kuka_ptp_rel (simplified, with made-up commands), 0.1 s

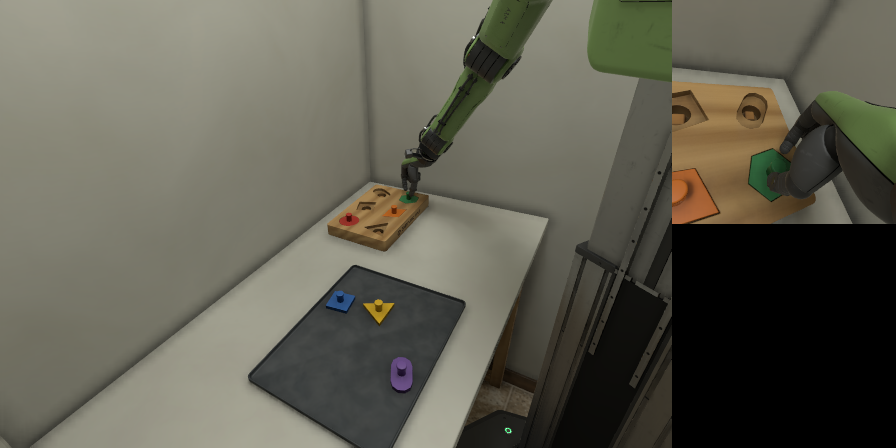R joints -39 45 37 -6 126, -33 -685 68, 11 0 -99, -12 -99 -1, 15, tips 15 26 124, 15 68 125, 6 43 72, -10 40 65. Torso joints 932. Base. Camera 550 264 632, -28 -81 -52, -92 38 -9

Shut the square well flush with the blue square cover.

PTP_REL {A1 -4.96, A2 2.44, A3 7.29, A4 -2.46, A5 0.65}
GRIP(14.6)
